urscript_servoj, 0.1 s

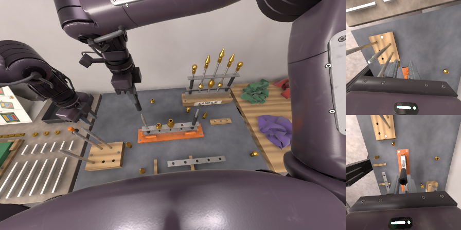R joints 134 -8 -111 83 -68 47 92, 429 105 1200, 0 -1 -100, 100 -1 0, 20. L joints 136 62 -138 115 -76 16 -151, 427 324 1081, 0 -1 -100, 96 -29 1, 27. Torso joints 821. Base. Camera 126 -5 1520, 55 -6 -83, -11 -99 0
servoj([2.3434, -0.1372, -1.9401, 1.4503, -1.1838, 0.8139, 1.6131]) # right
rq_move(208) # right
servoj([2.3774, 1.0748, -2.4099, 2.0033, -1.3255, 0.2740, -2.6293]) # left
rq_move(192) # left
set_torso([0.821])
set_base([0.000, 0.000, 0.0000])

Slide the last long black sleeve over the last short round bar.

servoj([2.3269, -0.1349, -1.9420, 1.4588, -1.1767, 0.7946, 1.6208]) # right
rq_move(254) # right
set_base([0.000, 0.000, 0.0001])
